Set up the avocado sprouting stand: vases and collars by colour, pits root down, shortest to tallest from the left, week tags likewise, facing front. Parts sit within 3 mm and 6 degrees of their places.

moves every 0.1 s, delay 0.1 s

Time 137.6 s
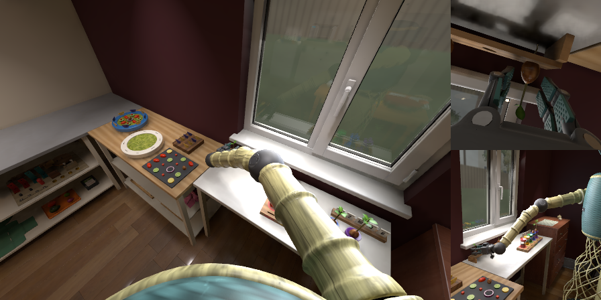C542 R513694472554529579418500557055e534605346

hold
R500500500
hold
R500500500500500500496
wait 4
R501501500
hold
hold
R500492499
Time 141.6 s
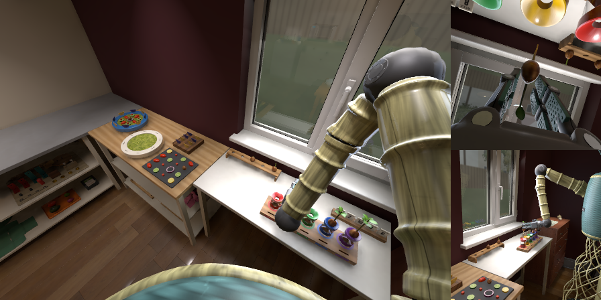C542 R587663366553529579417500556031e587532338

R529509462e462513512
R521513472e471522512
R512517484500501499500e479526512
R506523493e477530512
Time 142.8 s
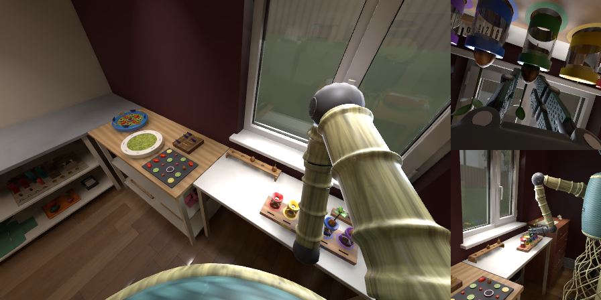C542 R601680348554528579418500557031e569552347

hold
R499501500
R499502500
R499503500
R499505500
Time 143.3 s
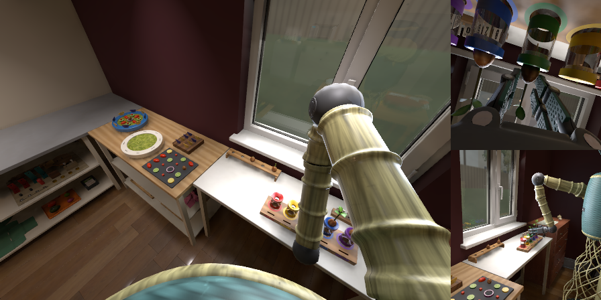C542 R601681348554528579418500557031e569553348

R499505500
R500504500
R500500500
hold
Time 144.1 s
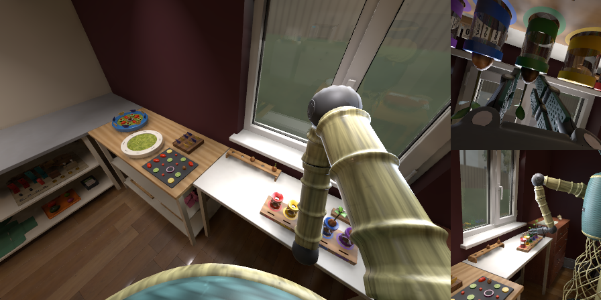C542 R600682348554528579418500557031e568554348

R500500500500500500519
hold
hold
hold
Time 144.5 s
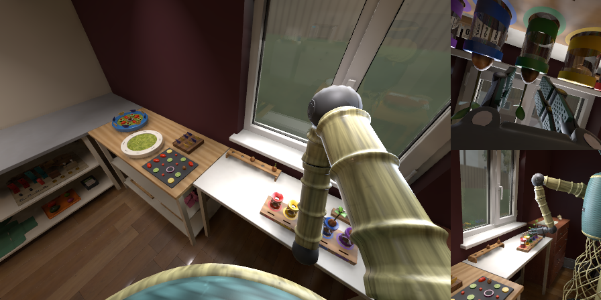C542 R600682348554528579418500557050e568554348

R498499498
R494497492
R488493483499501501500
R481489473498507502500e499493498
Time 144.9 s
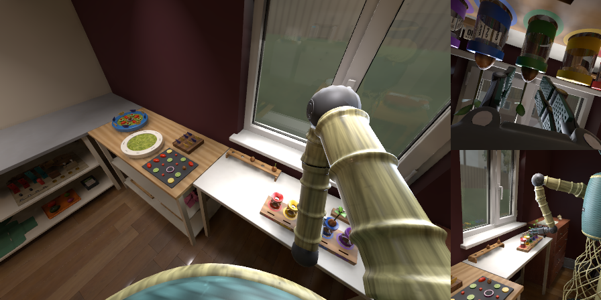C542 R599681346554529579418500557050e568554348

R476486467496514503500e505485496
R472485467494521505500e511474494
R472485474493525507500e517468491
R477487487494527509500e526468487
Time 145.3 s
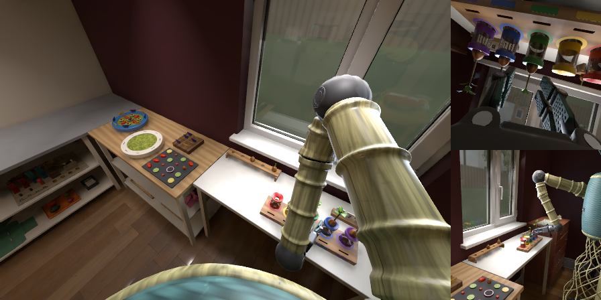C542 R588675332569538562433500575050e569547346

R482489501494528510500e533469484
R487492513495529511500e538471483
R491494523496529511500e540478483
R494496530497528511500e541487484
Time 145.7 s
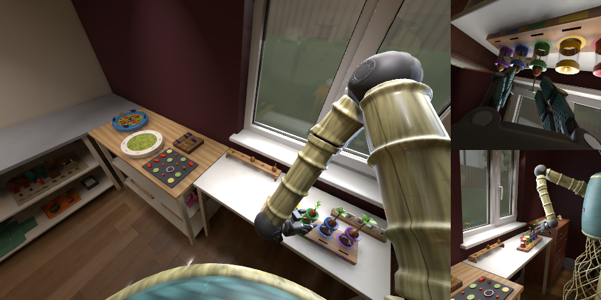C542 R580671334581553526469499595050e582534340

R495497535498528512508e539495486
R497498537500528512500e536500488
R498498538501528512500e534506489
R498498539502528511500e532511491
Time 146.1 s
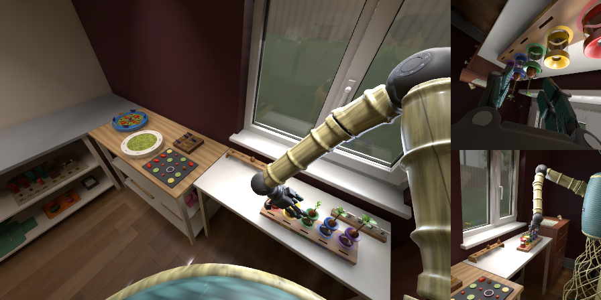C542 R578669351572568488517500599058e602532333

R497498539504527511500e527513493
R497499538505527511500e524514494
R497498538506527510500e522514494
R497498538507527509500e519517496
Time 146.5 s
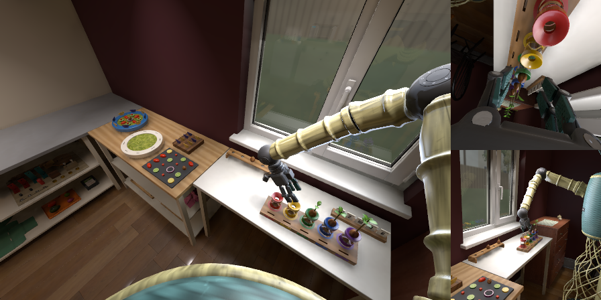C542 R577668366553578468551500586058e610537331

R498499537508527508500e517516496
R498499537509528508500e514514497
R497499537509528507500e512512497
R497498538510527505500e510512498
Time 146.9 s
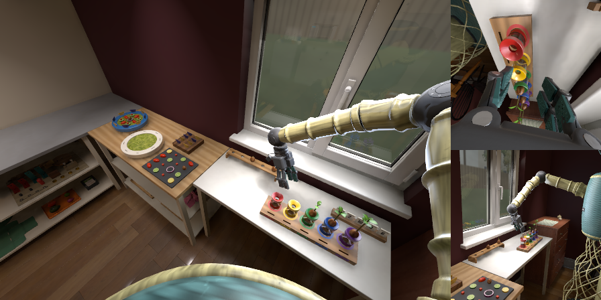C542 R576668382527588460582500557058e617543329

R497499537511527504500
R498500536512527504500
R498500536512528503500
R498501536512528501500e502505500
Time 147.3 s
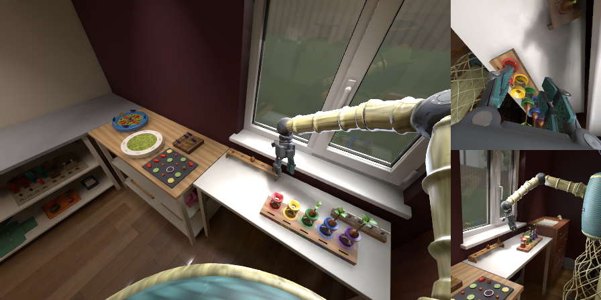C542 R575667399506594468598500519058e620548329

R497503536512527499500e499504501
R498506536512527498500e495504504
R498510535512528498500e491503506
R498517533511527497500e486505509
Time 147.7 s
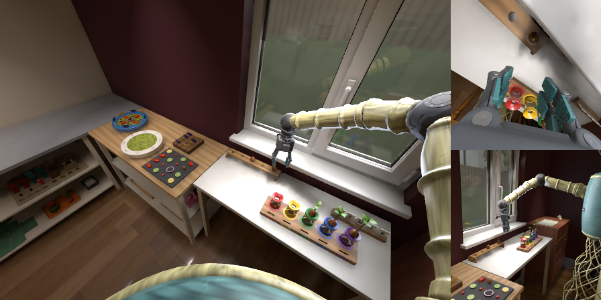C542 R575668415496599484597500477058e620550330

R499526530510525495500e481509512
R499536523509521495500e481516514
R498541514507515496500e485521512
R499534506504508498500e489518509
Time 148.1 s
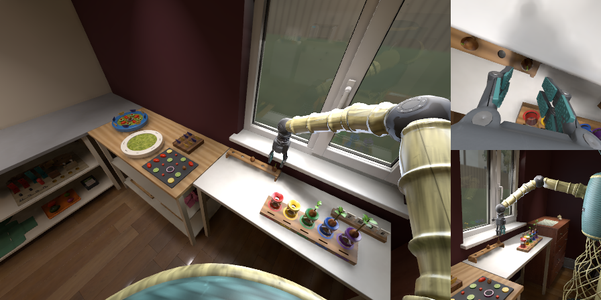C542 R575681427499600498584500445058e613555334

R500523501502503499500e493511505
R499511499e498506502
R499504498e500503501
hold
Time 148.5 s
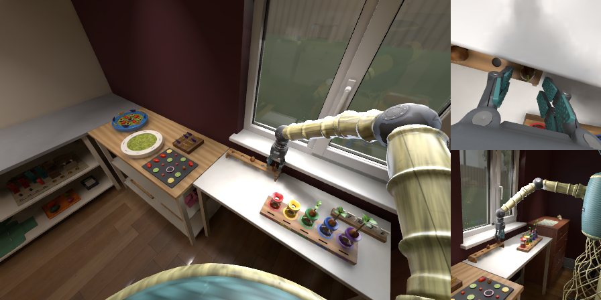C542 R575689428500600500581500441058e610561337

hold
R498506498
R497512497
R498516497
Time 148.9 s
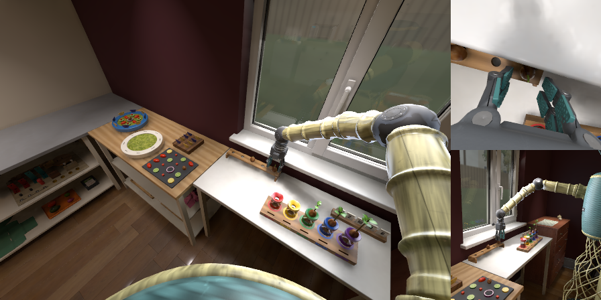C542 R574691427500600500581500441058e610561337

R499515499
R500511499
R500506500
R500502500
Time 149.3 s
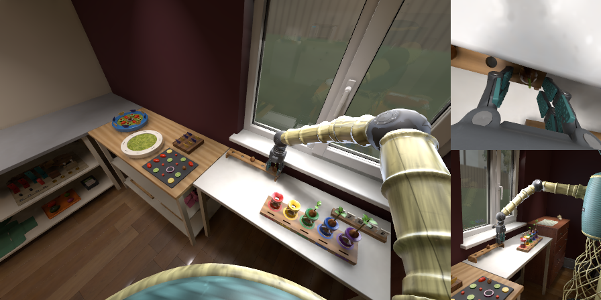C542 R574697427500600500581500441058e608565338

hold
R500499500500500500470
hold
R499500500
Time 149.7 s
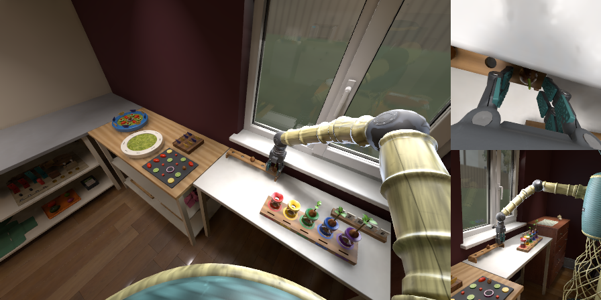C542 R574697427500600500581500441052e608565338

hold
hold
hold
R499491498500500500496
R498481497
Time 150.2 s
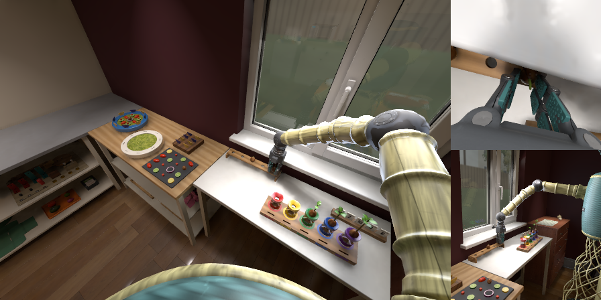C542 R574697427500600500581500441031e608565338

R498472497e506481495
R498470493e508478493
R500472483e512472489
R501475471e515468486
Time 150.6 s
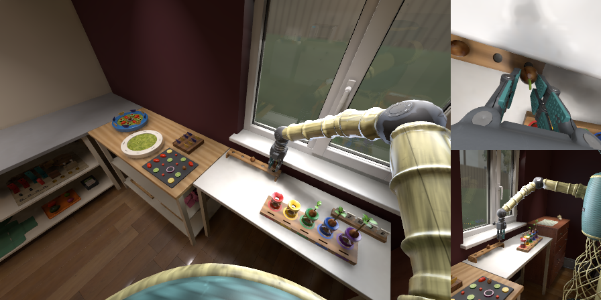C542 R573687425500600500581500441031e610557336

R504479459e519465481
R506482451e521464478
R507485447e521466476
R508487446e519468476
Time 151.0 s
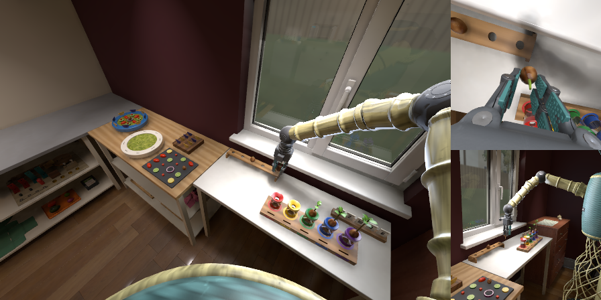C542 R575677406500600501581501441031e620537325

R508488446e518470475
R507487446e516470475
R507487445e514472475
R507488446e513473475
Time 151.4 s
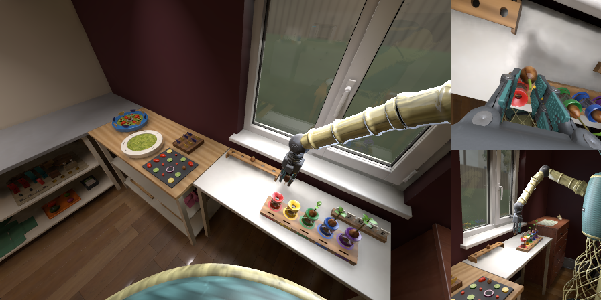C542 R578671382500600501581501441031e627524314

R507492450e510478478
R506497455e507483482
R504507467e503493492
R503515481e499502502
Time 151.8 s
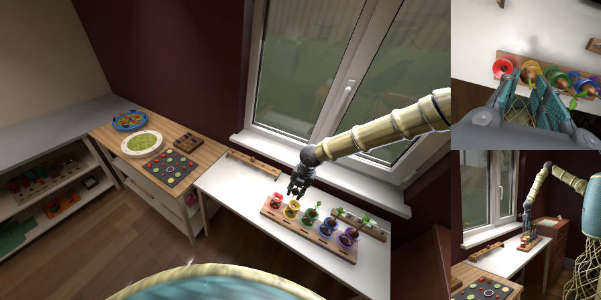C542 R581668363500600501581501441031e630516307

R501522492e496510510
R500526498e495515515
R500524500e494515515
R500520500e494512512
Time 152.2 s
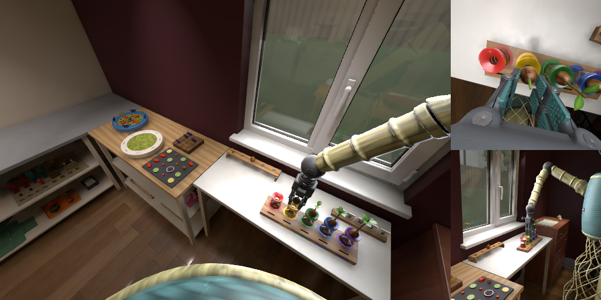C542 R581679358500600500581500441031e628522312

R500512500e496507507
Re499502502
hold
hold
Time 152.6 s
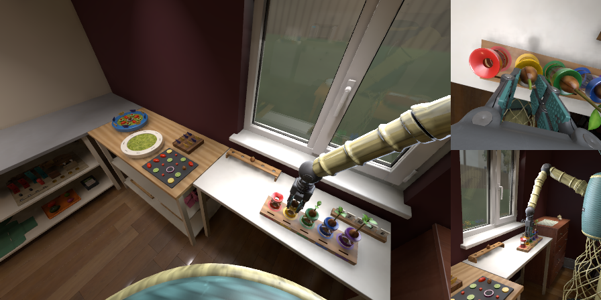C542 R581683358500600500581500441031e627523314

hold
R499501500500500499500
R498502501500500498500
R499504501
R499505500
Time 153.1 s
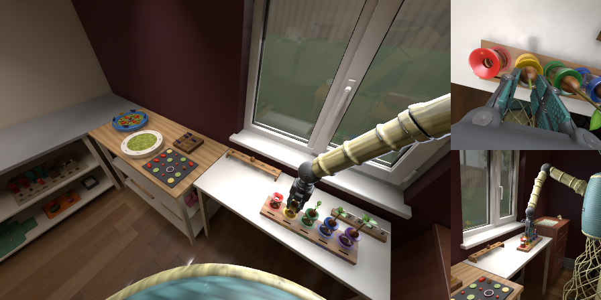C542 R581683358501600500581499441031e625523316

R500504499
R500500500
hold
hold
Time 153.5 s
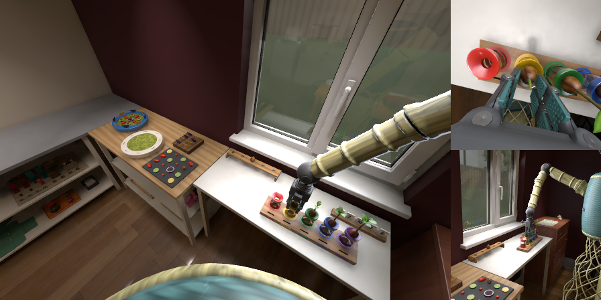C542 R581684358502600500581499441031e625523316

hold
hold
R500500500
R500500500500500500525
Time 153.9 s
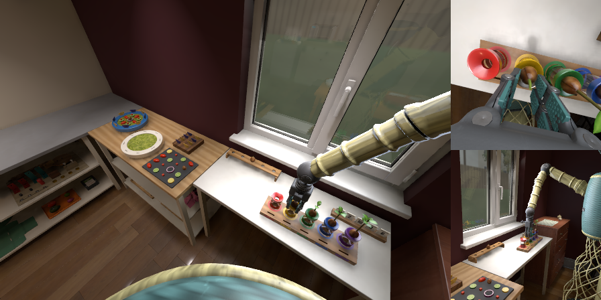C542 R581684358501600500581499441031e625524316

hold
hold
hold
R500498500
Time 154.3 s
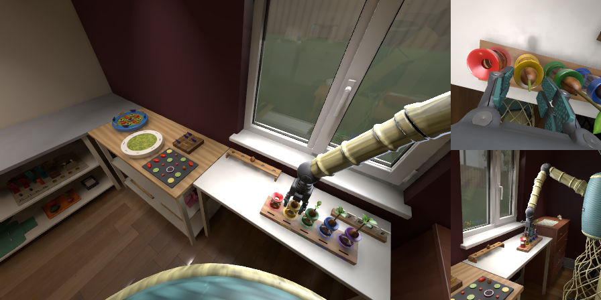C542 R581684358501600500581499441056e625523316

R499491500
R499481501
R497471505e507485485
R495464512e508485484
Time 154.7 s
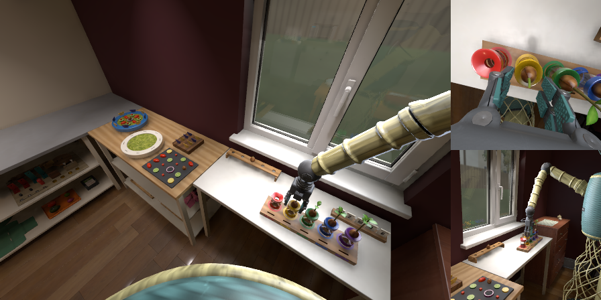C542 R581680358501600500581499441056e625521314

R491466523e503489491
R487472534e497496500
R483482541e492505510
R481489546e487511517
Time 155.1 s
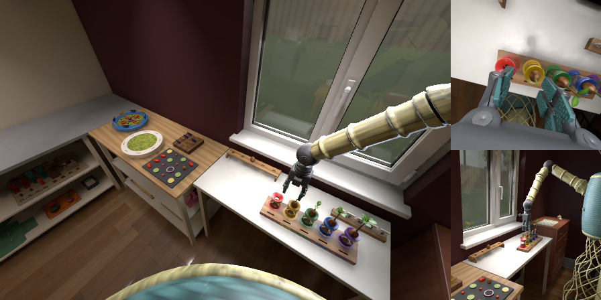C542 R577665370502600500581499441056e625517311

R480495547e484516521
R480499548500500501503
R479503547
R479507546501500500500e479523525
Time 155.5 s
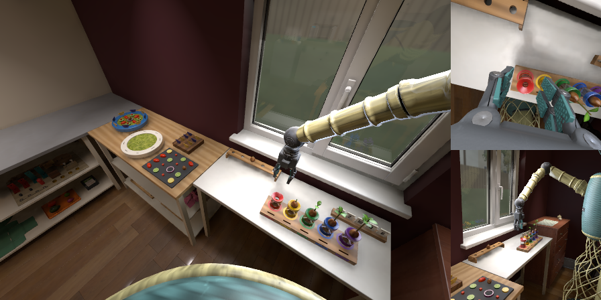C542 R569663388501600499581499441059e620522319

R479510546
R479512546
R480515545
R480516544e476534523
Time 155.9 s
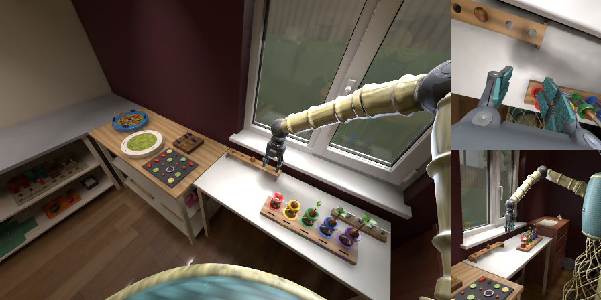C542 R560667408501600499581499441059e610534330

R480518544
R481519544
R481520544
R481521543502500500500
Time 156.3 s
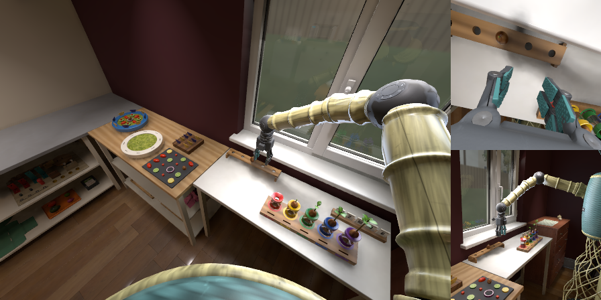C542 R552674428501600499581499441059e597549340

R482524540e468545515
R485525535e470548513
R491523524501500500500e476537508
R495519513
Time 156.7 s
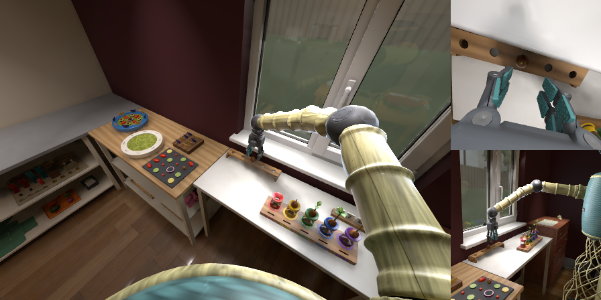C542 R544684445500600499581499441059e583569347

R498510506
hold
hold
hold
